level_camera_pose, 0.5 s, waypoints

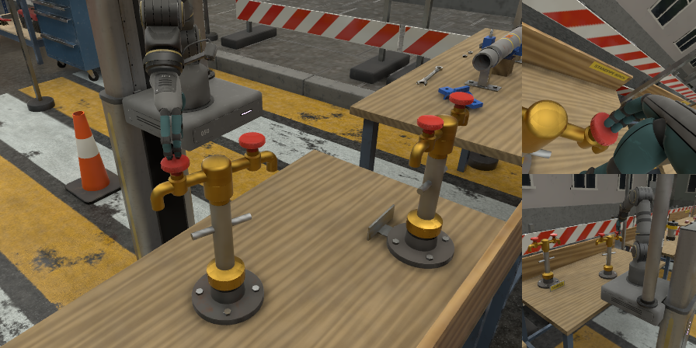R -151 363 689, 0 100 -3, 5 -3 -100, 59, tips 13 3 105, 17 73 106, 4 75 106. Base. Camera 727, -1 53 85, 100 3 0
R462591422500600497505497400059t500500500i500500500m500500500 B500500500

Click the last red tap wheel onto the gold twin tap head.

R461572430499600500505500400059i500502500m500499499
